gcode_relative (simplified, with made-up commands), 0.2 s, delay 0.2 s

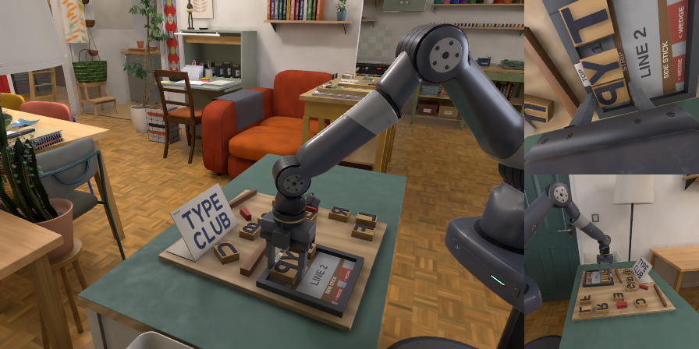R 587 -65 45, 0 0 -100, -78 63 0, 62. Base. Camera 781 550 540, -20 -90 -39, -98 21 2

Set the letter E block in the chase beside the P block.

G91 G1 X-7.7 Y-13.0 Z16.5
